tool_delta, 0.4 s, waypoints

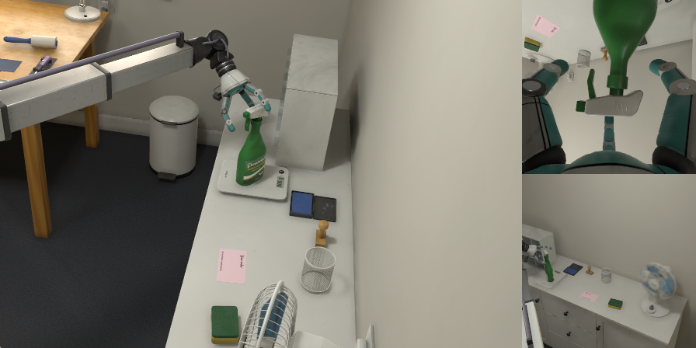R 84 1007 1634, 55 63 -55, 83 -30 48, 124, tips 0 -70 146, 61 35 147, -61 35 147. Camera 2077, 7 60 80, 99 -11 0

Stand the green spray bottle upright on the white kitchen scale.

R490504464492484501501t500499500i500500500m501500500
